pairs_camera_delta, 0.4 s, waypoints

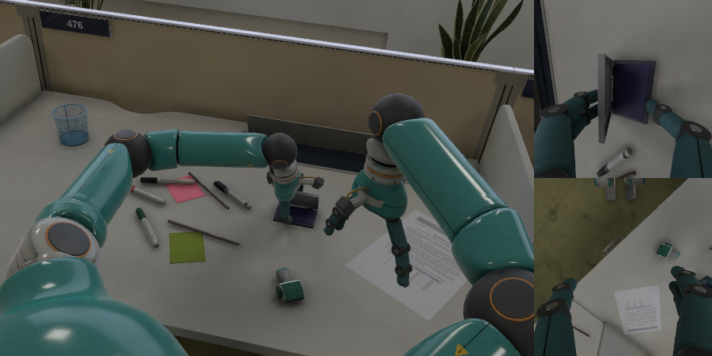R 159 114 860, -6 82 57, -62 -48 62, 126, tips 0 -75 146, 12 74 147, -12 74 147. L 59 63 1291, 15 50 85, -23 86 -46, 59, tips 0 41 145, 12 -35 147, -12 -35 146. Camera 1576, 6 -82 -57

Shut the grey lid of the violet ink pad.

R: position x=+0 y=+0 z=+0 | L: position x=-3 y=+7 z=-4 rotation rx=+0.3 ry=+0.3 rz=-0.3 grip=-13 thumb thumb_x=+0 thumb_y=-6 thumb_z=+0 index index_x=+0 index_y=+1 index_z=+0 middle middle_x=+0 middle_y=+2 middle_z=+1
